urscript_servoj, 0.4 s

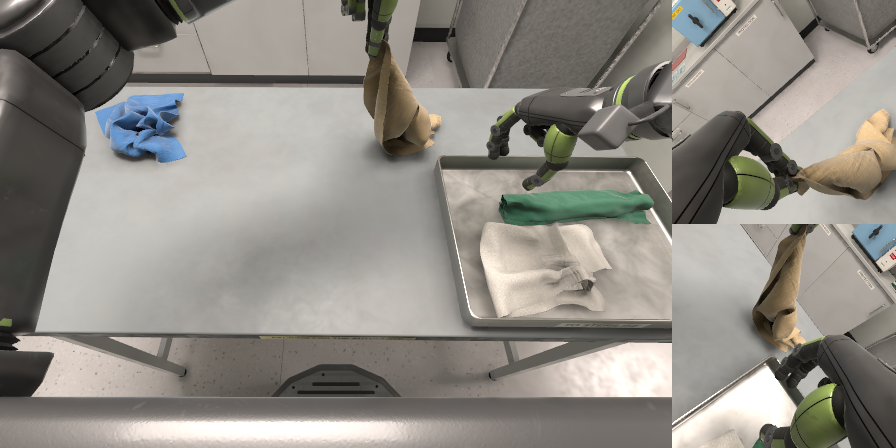R joints 98 79 -86 133 79 -65 34, 396 -247 991, 2 0 -100, 91 41 2, 46, tips 15 16 125, 24 77 125, 6 77 125, -10 40 66, -22 39 59. L joints 99 5 -80 74 63 -85 62, 575 -60 1054, 0 0 -100, -99 10 0, 0, tips 14 -41 125, 26 -46 124, 8 -50 125, -10 -43 56, -22 -41 51. Torso joints 373. Base. Head 0 58. Camera 91 -2 1327, 53 0 -85, 0 -100 0
servoj([1.7064, 1.3829, -1.4934, 2.3264, 1.3783, -1.1424, 0.5886]) # right
rq_move(132) # right
set_thumb([0.015, 0.016, 0.125]) # right
set_index([0.024, 0.077, 0.125]) # right
set_middle([0.006, 0.077, 0.125]) # right
set_ring([-0.010, 0.040, 0.066]) # right
set_little([-0.022, 0.039, 0.059]) # right
servoj([1.7270, 0.0926, -1.3997, 1.2875, 1.0936, -1.4847, 1.0786]) # left
rq_move(255) # left
set_thumb([0.014, -0.041, 0.125]) # left
set_index([0.026, -0.046, 0.124]) # left
set_middle([0.008, -0.050, 0.125]) # left
set_ring([-0.010, -0.043, 0.056]) # left
set_little([-0.022, -0.041, 0.051]) # left
set_torso([0.373])
set_base([0.000, 0.000, 0.0000])
set_head([0.0003, 1.0125])

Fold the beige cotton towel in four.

servoj([1.7047, 1.3428, -1.4907, 2.3389, 1.3537, -1.1553, 0.6441]) # right
rq_move(131) # right
set_middle([0.006, 0.078, 0.125]) # right
set_little([-0.021, 0.040, 0.059]) # right
servoj([1.8260, 0.1804, -1.3293, 1.3539, 1.1871, -1.5867, 1.0322]) # left
set_thumb([0.019, -0.072, 0.111]) # left
set_index([0.018, -0.034, 0.119]) # left
set_middle([0.004, -0.037, 0.118]) # left
set_little([-0.021, -0.041, 0.051]) # left
set_base([0.000, 0.000, 0.0001])
